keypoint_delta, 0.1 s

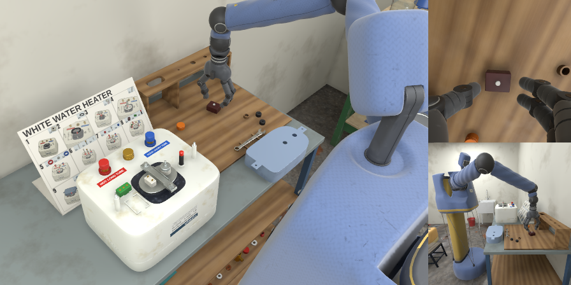R 72 1035 1321, 0 100 0, 88 0 -47, 60, tips 0 -42 177, 15 41 178, -15 41 178. Base. Camera 1113, 5 70 71, 100 -7 0

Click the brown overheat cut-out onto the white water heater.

R498517502495499503503500499t500500500i500500500m500500500 B500500500
